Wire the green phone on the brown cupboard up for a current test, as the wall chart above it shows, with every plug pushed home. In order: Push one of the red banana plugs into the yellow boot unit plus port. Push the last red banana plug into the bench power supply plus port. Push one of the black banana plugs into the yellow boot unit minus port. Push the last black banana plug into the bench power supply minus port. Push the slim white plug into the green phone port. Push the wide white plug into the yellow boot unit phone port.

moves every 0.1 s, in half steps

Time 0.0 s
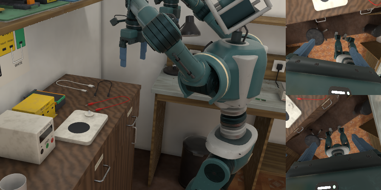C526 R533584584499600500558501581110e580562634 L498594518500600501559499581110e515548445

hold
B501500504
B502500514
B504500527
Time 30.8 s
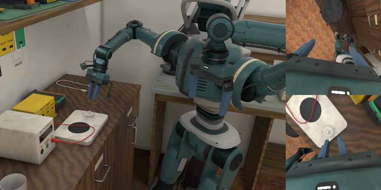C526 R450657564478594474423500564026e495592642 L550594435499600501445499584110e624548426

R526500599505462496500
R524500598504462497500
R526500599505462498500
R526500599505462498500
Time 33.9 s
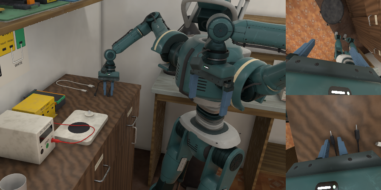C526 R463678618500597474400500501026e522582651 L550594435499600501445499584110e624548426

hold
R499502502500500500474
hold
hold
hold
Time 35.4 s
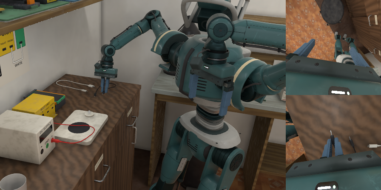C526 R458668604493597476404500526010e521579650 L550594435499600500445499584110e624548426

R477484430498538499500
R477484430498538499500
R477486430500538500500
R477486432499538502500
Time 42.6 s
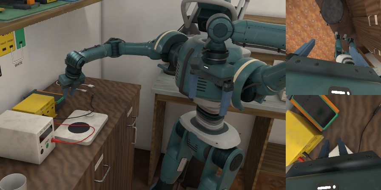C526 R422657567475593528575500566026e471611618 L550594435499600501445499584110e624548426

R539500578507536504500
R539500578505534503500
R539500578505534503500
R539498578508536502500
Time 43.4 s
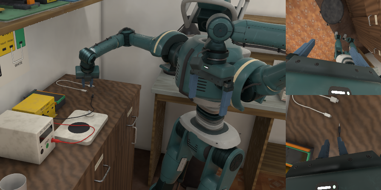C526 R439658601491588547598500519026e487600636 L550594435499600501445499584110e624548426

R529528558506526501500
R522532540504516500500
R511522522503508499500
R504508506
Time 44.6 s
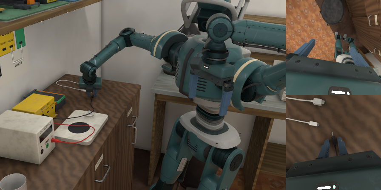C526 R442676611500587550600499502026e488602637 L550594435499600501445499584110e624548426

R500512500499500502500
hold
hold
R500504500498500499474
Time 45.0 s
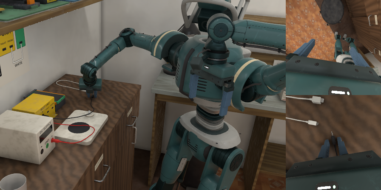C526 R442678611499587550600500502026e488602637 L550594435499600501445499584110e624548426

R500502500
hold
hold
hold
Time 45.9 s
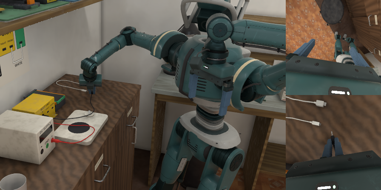C526 R443669609497587549600500506010e489600638 L550594436499600500445499584110e624548426

R507408461500478500500
R507408452500476500500
R509414448503476499500
R506442458503482499500
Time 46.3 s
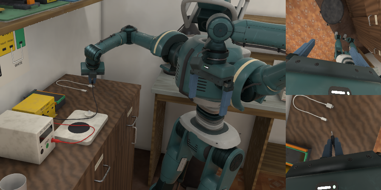C526 R444650598488587548597500524010e488598638 L550594435499600500445499584110e624548426

R503470472500490500500
R501482480500494500500
R500484478500494500500
R500484478500494500500e487502491
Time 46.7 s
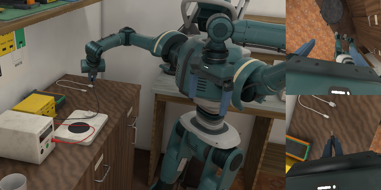C526 R445646594486587548596500529010e486600635 L550594435499600500445499584110e624548426

R500484478498494499500e487496491
R502486479498494499500e488488489 Le501500498
R501486471500492500500e483484485 Le500504500
R499480450500486500500e468480470 Le500504500
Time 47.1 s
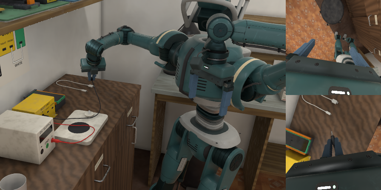C526 R445643588483587547594500534010e483598633 L550594436499600501445499584110e624548426

R499478428500482500500e456476455 Le502502501
R497484413500478500500e450476443
R494494402500476500500e446476430
R490502396500476500500e445484418
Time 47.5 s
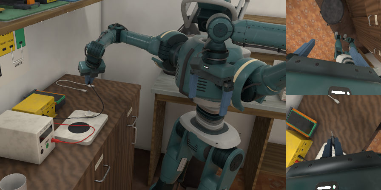C526 R444640571477587544588500548010e472593621 L550594435499600500445499584110e624548426

R491504394498474499500e453480417
R493504391498474499500e459466414
R493502391500474500500e465458406
R492504393500474500500e474460406
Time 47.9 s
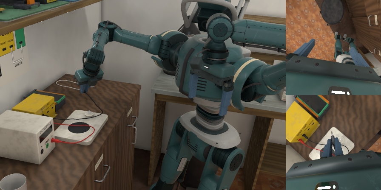C526 R442641545468587539576499565010e463587601 L550594435499600500445499584110e624548426

R491504394497474501500e481470409
R491504394497474501500e486486414
R492504393498474499500e490494414
R491504390500472500500
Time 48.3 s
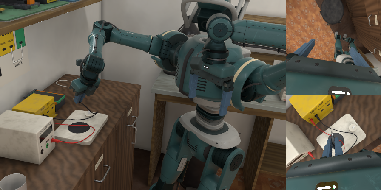C526 R441642521462587531562499579010e460582581 L550594435499600500445499584110e624548426

R489506393499472502500
R485512393497474501500
R480518395498474499500
R474524397500474500500
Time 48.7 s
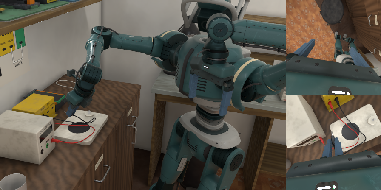C526 R437645498457587523545499589010e460584562 L550594435499600500445499584110e624548426

R469528399499472502500
R467532402497472501500
R464534403497474501500
R467532416499478502500
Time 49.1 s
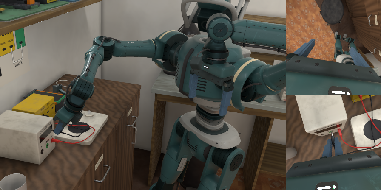C526 R431652477453587514527499596010e465591545 L550594435499600500445499584110e624548426

R471528429499484502500
R480518456499492502500
R490508484
hold
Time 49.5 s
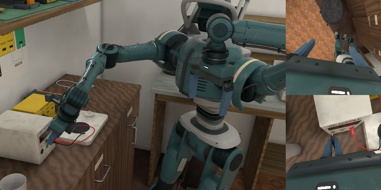C526 R428655469452587512522499597010e469595535 L550594435499600500445499584110e624548426

hold
hold
hold
R500530500
R498558499
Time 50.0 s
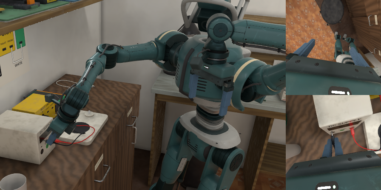C526 R427657469452587512523499597010e469597535 L550594435499600500445499584110e624548426

R494564499
R493550501
R496528500
hold
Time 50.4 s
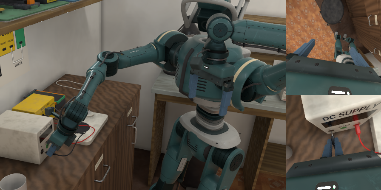C526 R426668469452587512523499597010e471603534 L550594435499600501445499584110e624548426

hold
hold
R499500502e499494497
R496500503e499496497
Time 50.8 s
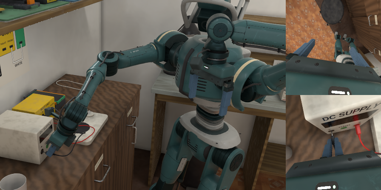C526 R426668469452587512522499597010e471603534 L550594435499600501445499584110e624548426

R492500503e500496500
R489500503
R482500504
R476502508
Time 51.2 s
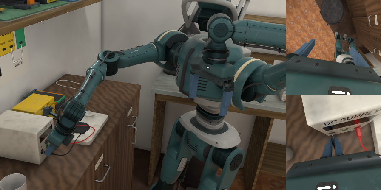C526 R424668469452587512522499597010e471602533 L550594435499600501445499584110e624548426

R474502507
R473502509
R476504508
hold
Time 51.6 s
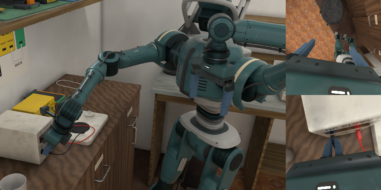C526 R423668470453587511522499598010e471603533 L550594435499600501445499584110e624548426

R481504506
hold
R483504507
R492502503
R502500501
R503500499
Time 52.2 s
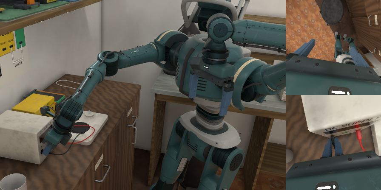C526 R423668470452587511522499598010e470603534 L550594435499600501445499584110e624548426

hold
hold
hold
R502500501500502500514
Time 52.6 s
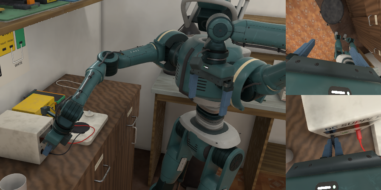C526 R423668470452587512522499597010e471603534 L550594435499600501445499584110e624548426

R500500500500502500511
hold
hold
hold
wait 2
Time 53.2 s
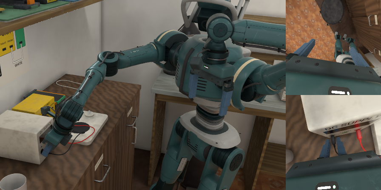C526 R423668470452587512523499597021e471603533 L550594435499600501445499584110e624548426

R512474499500494500506
R521446499501488498500
R520426506499478497500
R514424512499468497500e472444555
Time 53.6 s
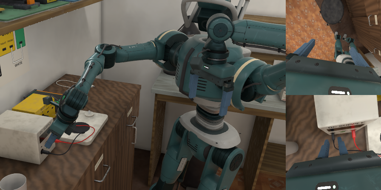C526 R426656470451587505511500599027e467597539 L550594435499600501445499584110e624548426

R506424523500464496500
R501428532500462496500
R500440545500462496500
R499454558502462496500
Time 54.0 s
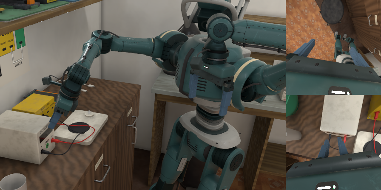C526 R427642478454588492482500598027e461587555 L550594435499600501445499584110e624548426

R500470570502462496500
R500482574500462496500
R499492576500464496500
R500498579502464496500e503498598
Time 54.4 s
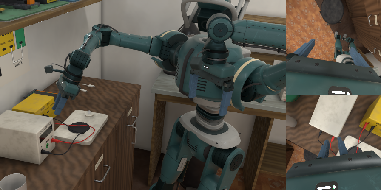C526 R427638495460589480455500589027e459586578 L550594435499600501445499584110e624548426

R501500577504464497500
R502500580502462496500
R502502580503462495500
R501502581502462496500
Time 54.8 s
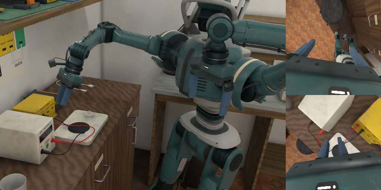C526 R427638512469591471432500573027e462587599 L550594436499600501445499584110e624548426

R501500577504462497500
R500500579504462497500
R502502580504462497500
R502502580504462497500
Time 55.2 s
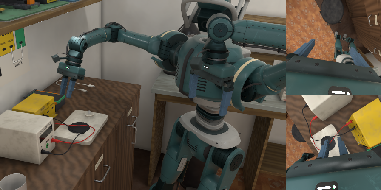C526 R427638529480592466414500551027e469591615 L550594435499600501445499584110e624548426

R501500581503462499500
R501500581503462499500
R501500581504462497500
R501500581505462498500
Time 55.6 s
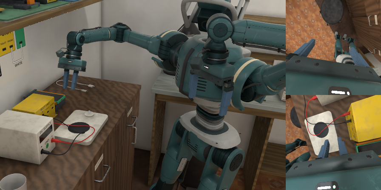C526 R427638547491593463403500524027e477594626 L550594435499600501445499584110e624548426

R501502581504462500500
R501500581504462500500
R501500581503462499500
R501500581503462499500
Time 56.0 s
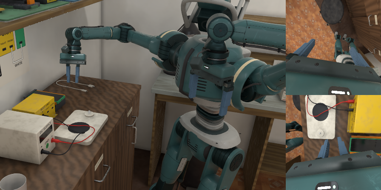C526 R428638565502593464400500496027e483596633 L550594435499600501445499584110e624548426

R500502583504462500500
R500502583504462502500
R503500582504462502500
R502500584504462500500
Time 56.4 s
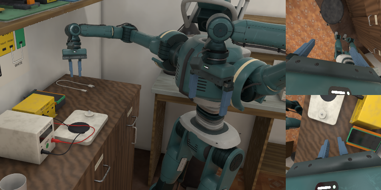C526 R428638583510594468405500468027e487596637 L550594435499600501445499584110e624548426

R500500583504462500500
R499502585504462502500
R500510583504462502500
R501518581504462502500
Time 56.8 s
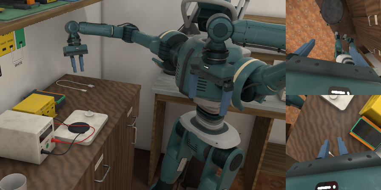C526 R428639602518595475418500442027e489597638 L550594435499600501445499584110e624548426

R500528579505462503500
R498538573503462504500
R499548567503462504500
R500558561503462504500
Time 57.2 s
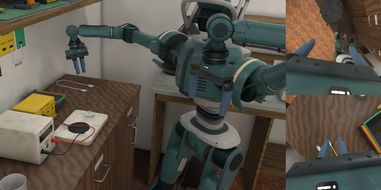C526 R428649617522596482438500422027e490597639 L550594435499600501445499584110e624548426

R499564554504462502500
R499566546503464504500
R499562538503472504500
R500550531501482503500
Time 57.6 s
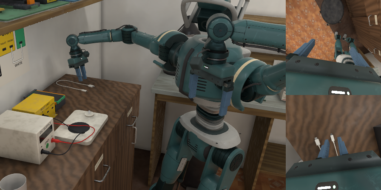C526 R428662627524596489458500409027e489598638 L550594435499600501445499584110e624548426

R500528518502490501500
R499510506
R500500500500500500500
hold
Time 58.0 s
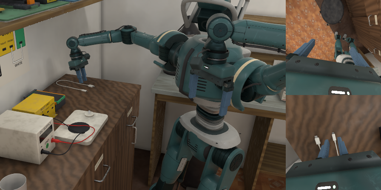C526 R428665628524597490460500408027e488598638 L550594435499600501445499584110e624548426

R500504500
R501526498
R501550498499500502500
R502556501
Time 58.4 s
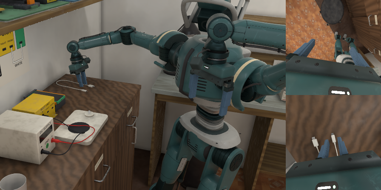C526 R428672628524597489460500408027e488599637 L550594435499600501445499584110e624548426

R502548501
R500536500
R500524500
R500512500
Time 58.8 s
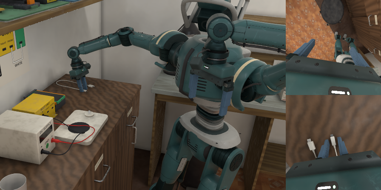C526 R428678628523597489460499408027e486600636 L550594435499600501445499584110e624548426

hold
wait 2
R500502500500500500473
R500500500
hold
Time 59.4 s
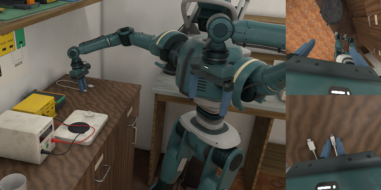C526 R428678628523597490460500408013e486600636 L550594435499600501445499584110e624548426

hold
hold
hold
hold
R499480493500504500500
